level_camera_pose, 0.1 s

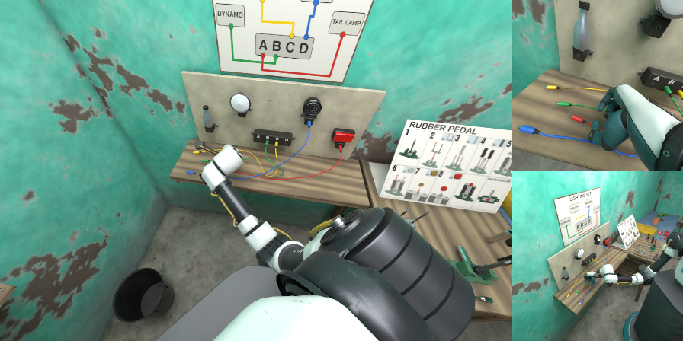R -129 593 539, -37 91 18, 27 -8 96, 9, tips 17 30 106, 18 64 108, 7 43 74, -10 40 66, -22 39 60. Base. Head -41 48. Camera 639, 2 76 64, 100 -2 0
R468648385463591518527492596009t500500500i500500500m500500500r500500500l500500500 B500500500 E500500

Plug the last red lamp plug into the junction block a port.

R467650385462591516528494596009m500501500
